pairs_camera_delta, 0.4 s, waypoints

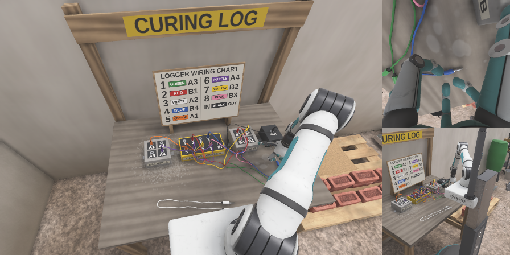R 489 179 1044, 0 65 76, 93 -28 24, 28, tips 0 -22 132, 117 -40 124, 12 18 132, -13 18 132, -112 -37 130. Base. Camera 976, 0 -65 -76

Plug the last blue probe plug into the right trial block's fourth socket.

position x=+32 y=+33 z=+41 rotation rx=-0.2 ry=+8.6 rz=+9.9 grip=-4 thumb thumb_x=+0 thumb_y=+1 thumb_z=+1 index index_x=-4 index_y=+4 index_z=+5 middle middle_x=+0 middle_y=-1 middle_z=+1 ring ring_x=+1 ring_y=-1 ring_z=+1 little little_x=+0 little_y=+0 little_z=+0 | base forward=+0 left=+0 turn_left=+0.0
